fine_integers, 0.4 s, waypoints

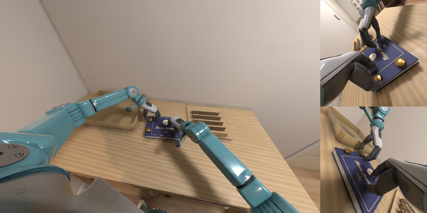R 516 156 45, 18 24 -95, 56 77 30, 20, tips 15 30 124, 21 65 126, 4 65 125. L 524 301 41, 0 0 -100, -45 89 0, 36, tips 18 -18 125, 24 -70 125, 6 -70 126. Base. Head 28 42. Camera 143 38 560, 66 35 -67, 47 -88 0
51616,15620,4490,9358,28630,4423,2002,1507,2978,12361,2085,6467,12568,393,6494,12512,52385,30090,4121,-7223,30568,59,3627,1786,-1839,12508,2396,-6953,12538,621,-6978,12553,0,0,0,4875,7319

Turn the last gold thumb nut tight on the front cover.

51475,15434,2572,9459,28688,4251,3740,1836,1230,12596,2083,6463,12569,394,6507,12545,51135,32212,4055,-8107,30343,81,2931,1480,-2457,12401,2394,-6919,12560,677,-6933,12499,13,-41,-7,4850,7329
